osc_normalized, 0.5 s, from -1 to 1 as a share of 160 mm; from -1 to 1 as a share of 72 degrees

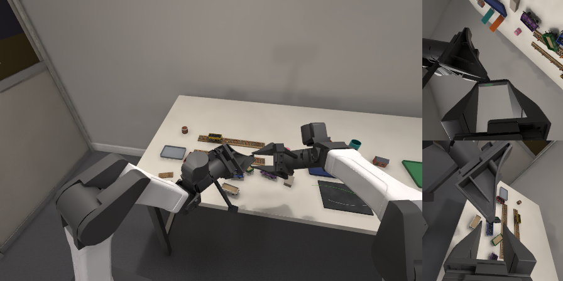R 524 15 218, 18 80 -58, 88 13 46, 44. L 515 43 209, 87 -50 2, 34 55 -76, 61. Camera 35 23 714, 72 20 -66, 27 -96 0

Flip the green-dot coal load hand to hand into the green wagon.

[-0.005, 0.011, 0.019, 0.003, -0.001, -0.002, -0.17, -0.001, -0.001, -0.002, 0.000, 0.000, 0.000, -0.52]
